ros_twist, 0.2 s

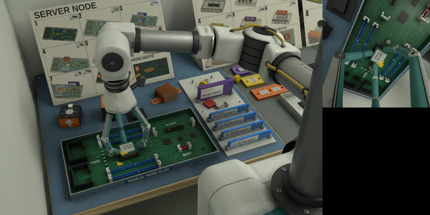R 473 138 872, -3 -1 -100, -100 -2 3, 36, tips 0 -16 198, 27 11 200, -25 11 199. Camera -167 242 1575, 71 -23 -66, -33 -94 -2

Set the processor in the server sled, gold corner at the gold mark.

twist: {linear: {x: 0.001, y: 0.000, z: -0.017}, angular: {x: -0.02, y: -0.01, z: 0.00}}
gripper: {position: 0.021}
thumb: {thumb_x: 0.000, thumb_y: 0.000, thumb_z: 0.000}
index: {index_x: 0.000, index_y: 0.000, index_z: 0.000}
middle: {middle_x: 0.000, middle_y: 0.000, middle_z: 0.000}
